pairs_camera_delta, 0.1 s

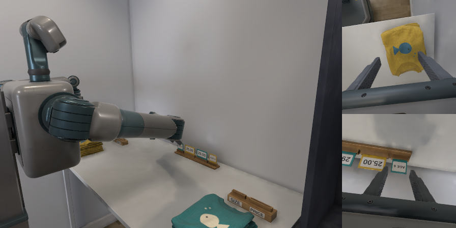R 33 178 1415, 54 57 61, -66 -15 73, 58. L -611 46 1440, 2 98 21, -67 -15 73, 100. Base. Camera 582, -2 -97 -22

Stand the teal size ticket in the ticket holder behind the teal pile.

R: position x=+13 y=+14 z=+15 rotation rx=+0.1 ry=-0.1 rz=+0.0 | L: position x=+0 y=+0 z=+0 | base forward=+0 left=+0 turn_left=+0.0
